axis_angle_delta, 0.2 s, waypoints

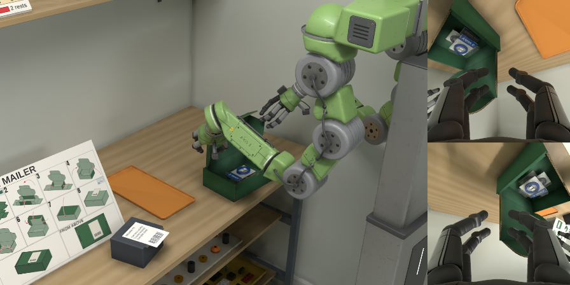R 542 -148 197, 52 42 -74, -66 75 -4, 34, tips 18 -26 146, 18 25 147, -18 24 147, -18 -24 146. L 531 150 198, 56 -38 -74, 60 80 4, 34, tips 19 25 147, 18 -25 147, -18 -26 147, -18 24 147. Base. Camera -657 1293 1091, 63 -62 -47, -69 -72 3

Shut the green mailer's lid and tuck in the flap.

right position: 0.2 -1.7 2.1; rotation: -0.16 0.97 0.16 6.4; gripper: 6.5; thumb: 0.0 -1.7 0.0; index: 0.0 1.8 0.0; middle: 0.0 1.8 0.0; ring: 0.0 -1.8 0.0
left position: 0.0 1.7 2.1; rotation: 0.07 0.98 -0.16 6.1; gripper: 6.6; thumb: 0.0 1.8 0.0; index: 0.0 -1.8 0.0; middle: 0.0 -1.8 0.0; ring: 0.0 1.8 0.0
base: 0.0 0.0 0.0
